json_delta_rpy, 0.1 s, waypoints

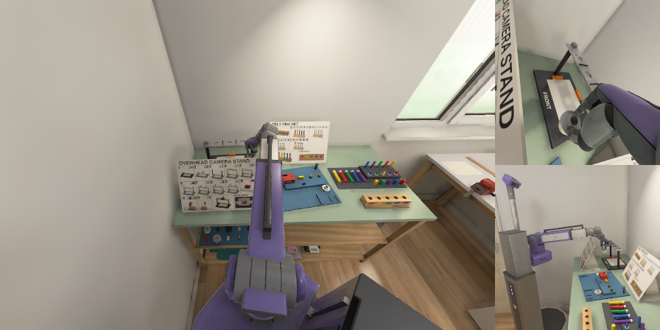R 502 -476 1033, 0 0 -100, 100 -8 0, 6, tips 15 29 121, 16 66 123, 7 33 70, -8 29 64, -17 31 56. Base. Head -49 44. Camera 10 107 1667, 48 -54 -69, -75 -66 0

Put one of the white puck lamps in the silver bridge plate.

{"arm": {"position": {"x": 96.5, "y": 23.6, "z": 35.1}, "rotation": {"roll": -0.1, "pitch": -0.5, "yaw": -0.2}, "grip": 0.00, "thumb": {"thumb_x": 1.0, "thumb_y": 14.1, "thumb_z": -4.2}, "index": {"index_x": 1.5, "index_y": -14.4, "index_z": -3.1}, "middle": {"middle_x": -0.1, "middle_y": -0.4, "middle_z": 0.4}, "ring": {"ring_x": -0.3, "ring_y": -0.9, "ring_z": 0.5}, "little": {"little_x": 0.7, "little_y": -0.9, "little_z": 1.5}}, "base": {"forward": 0.2, "left": 0.3, "turn_left": 0.0}}
